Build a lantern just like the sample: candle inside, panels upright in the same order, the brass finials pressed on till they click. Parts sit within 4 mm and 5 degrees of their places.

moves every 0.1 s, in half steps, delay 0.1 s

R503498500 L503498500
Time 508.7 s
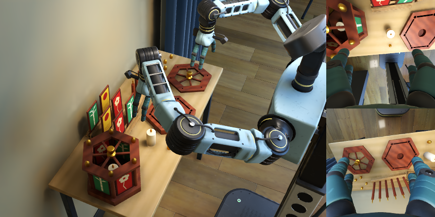C546 R549743561500600500453500412112t519434631i519566631m481566631r481434631e619698591 L495744491500600500547500588111t519566631i519434631m481434631r481566631e525702421

R509492491500498503500 L507496490500486500500
R519482477503496507500 L516490477500462497500
R531468456507490515500 L523484465499440494500
R546452435512482525500 L526480460497424493500
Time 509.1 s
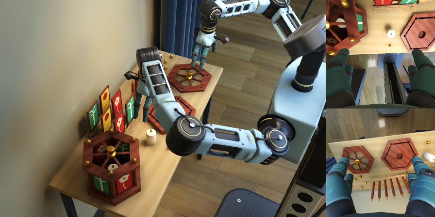C546 R550742560498600501454500411112t519434631i519566631m481566631r481434631e620698591 L496744490501600500539500592111t519566631i519434631m481434631r481566631e525702420

R557444423514478532500 L527480458499416492500
R560438418515474535500 L525482461499412492500
R555446426511478530500 L523484465500412493500
R544456441508482523500 L520486468500412493500
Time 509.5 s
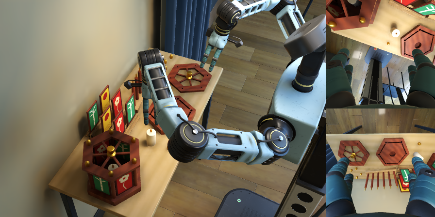C546 R558733549482598507464500407112t519434631i519566631m481566631r481434631e626694592 L500741483505600501496499600111t519566631i519434631m481434631r481566631e526701415

R532470459 L519486469501412491500e514494463
L519486469503412492500
L519486469503410492500
L520486472505412493500
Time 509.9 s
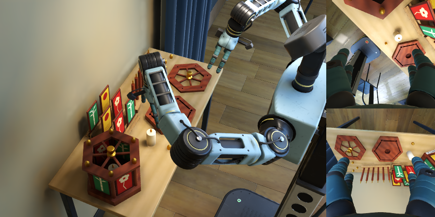C546 R562729542474596509469500405112t519434631i519566631m481566631r481434631e629691591 L502739479507600505452499588111t519566631i519434631m481434631r481566631e528701409

L520486472505412493500
L520486472506412495500
L520486472506412495500
L520486472508410496500
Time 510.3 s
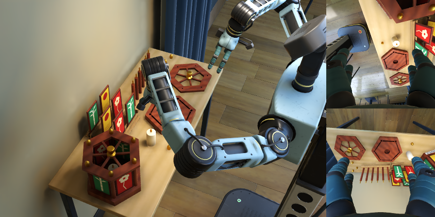C546 R562729542474596508470500405112t519434631i519566631m481566631r481434631e629691591 L505737475507599511417499556111t519566631i519434631m481434631r481566631e531701402

L520488472508412496500e525502454
L521488471507412497500
L521486471508412499500
L521486471508412499500
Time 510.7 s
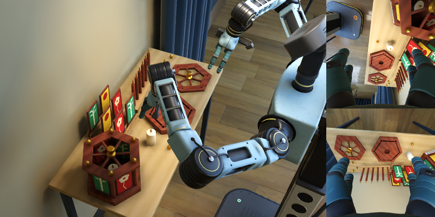C546 R562729542474596508470500405112t519434631i519566631m481566631r481434631e629691591 L507735470502599517401499513111t519566631i519434631m481434631r481566631e534702394

L522486472507412500500
L522486472507412500500
L524486470506412502500
L524486470508410503500
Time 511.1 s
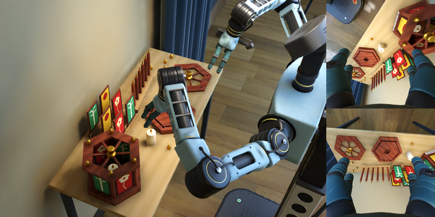C546 R562729542474596508470500405112t519434631i519566631m481566631r481434631e629691591 L510733466492598520406499467111t519566631i519434631m481434631r481566631e538703388

L526484467508410503500
L527482465507410505500
L526482462505414503500
L528480461504420505500e519496484
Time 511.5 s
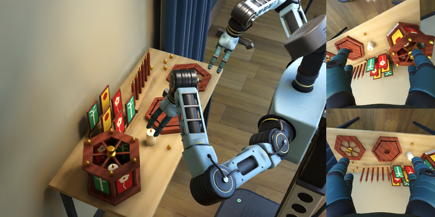C546 R562729542474596508470500405112t519434631i519566631m481566631r481434631e629691591 L513731461481597517431500428111t519566631i519434631m481434631r481566631e542705383

L523484467502438504500
hold
hold
L505498496500494500500
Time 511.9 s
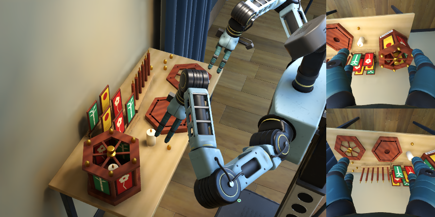C546 R562729542474596508470500405112t519434631i519566631m481566631r481434631e629691591 L516729456475596512457500410111t519566631i519434631m481434631r481566631e544705381

hold
hold
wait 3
R506498499 L504498501
hold
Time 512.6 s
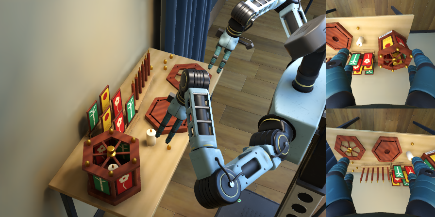C546 R562729542474596508470500405112t519434631i519566631m481566631r481434631e629691591 L516729456475596512458500409111t519566631i519434631m481434631r481566631e545705380

hold
L504498501
L504498501
hold
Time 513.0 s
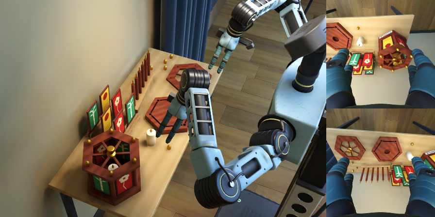C546 R563729542474596508470500405112t519434631i519566631m481566631r481434631e629691591 L516729456475596512458500409111t519566631i519434631m481434631r481566631e545705381

hold
B501500500
B507498502
B517494505
B529490509
B539487512
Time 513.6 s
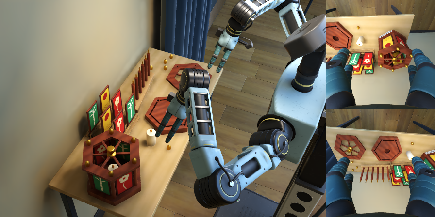C546 R561728543474596509470500405112t519434631i519566631m481566631r481434631e626691594 L515728456474596512459500409111t519566631i519434631m481434631r481566631e543705382

B548485514
B553483515
B556482516
R503498500 B557482517
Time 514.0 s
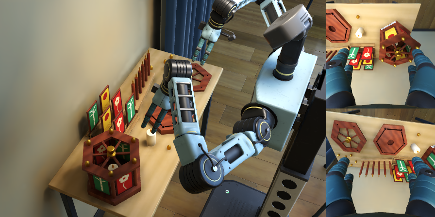C546 R544729555474596507474500404112t519434631i519566631m481566631r481434631e608691607 L502729467474596510462500407111t519566631i519434631m481434631r481566631e533705393

B555483516
B549484515
B541486512
B532489510
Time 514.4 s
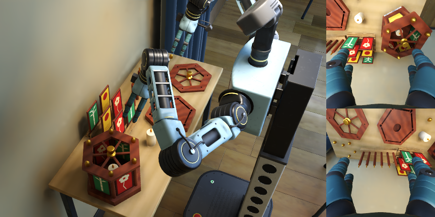C546 R523729568474596506478500402112t519434631i519566631m481566631r481434631e585691623 L485729478474596509466500406111t519566631i519434631m481434631r481566631e520705405

B522493506
hold
hold
hold
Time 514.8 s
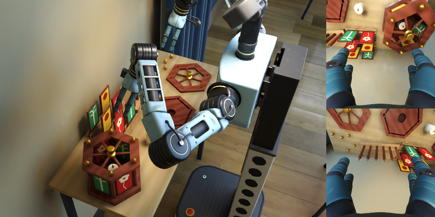C546 R514729573473596505480500402112t519434631i519566631m481566631r481434631e575691629 L478729483474596509468500405111t519566631i519434631m481434631r481566631e515705410

hold
hold
hold
hold
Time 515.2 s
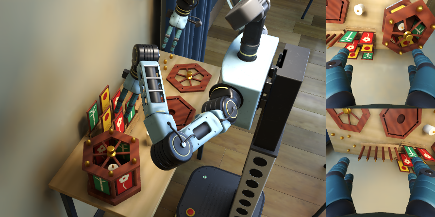C546 R515728572473596506480500402112t519434631i519566631m481566631r481434631e575691629 L479728482474596509468500405111t519566631i519434631m481434631r481566631e515705410

hold
hold
R503502502t500511500i500490500m500490500r500510500 L508512503500502500500t500489500i500511500m500511500r500489500
R498508506t500512500i500488500m500488500r500512500 L509526511500502497500t500488500i500512500m500512500r500488500
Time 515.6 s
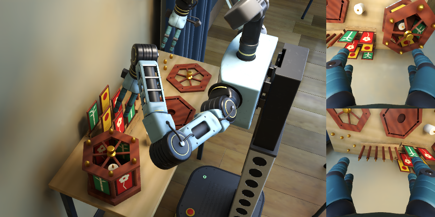C546 R515728573473596505480500402112t519434631i519566631m481566631r481434631e575691629 L479729482474596509468500405111t519566631i519434631m481434631r481566631e515705410

R496512509500498497500t500511500i500489500m500489500r500511500 L516548519498506496500t500489500i500511500m500511500r500489500
R498516510t500510499i500490499m500490499r500510499 L520562524497508493500t500489499i500510499m500510499r500489499
R496518512498496496500t500511500i500489500m500489500r500511500 L526576528496512492500t500489500i500511500m500511500r500489500
R497522515499496494500t500511500i500489500m500489500r500511500 L530584531497514490500t500488500i500511500m500511500r500489500
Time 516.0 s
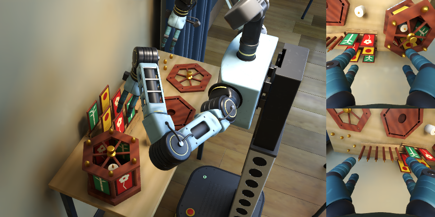C546 R514730574474596505481500402089t519448631i519553631m481553631r481447631e575692629 L480734484475597509466500406089t519552631i519447631m481447631r481553631e514706410

R494524515499494494500t500512500i500488500m500488500r500511500 L531588532496516488500t500488500i500512500m500512500r500488500
R492528519500492493500t500512500i500489500m500489500r500511500 L530592534496516488500t500488500i500511500m500511500r500488500
R491530520499492492500t500511500i500489500m500489500r500511500 L530592534495518487500t500495500i500511500m500511500r500489500
R492534521500490490500t500512500i500489500m500489500r500511500 L530592534495518487500t500496500i500505500m500505500r500495500e474500523
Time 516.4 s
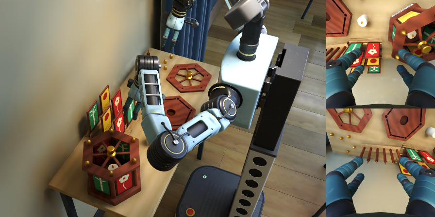C546 R513734576477597504484500401062t519462631i519540631m481540631r481459631e575694631 L484748489481598508459500409061t519537631i519460631m481460631r481540631e512708412

R491534523500490490500t500512500i500488500m500488500r500512500 L530592534493520485500t500498500i500504500m500504500r500496500e469496530
R491534523500488490500t500505500i500488500m500488500r500512500 L533592533493518485500t500491498i500511498m500511498r500489498
R491536523498488489500t500505500i500494500m500494500r500506500 L531590532492518487500t500499500i500502500m500502500r500498500
R489536522498488489500i500494500m500494500r500506500 L533592533494518488500
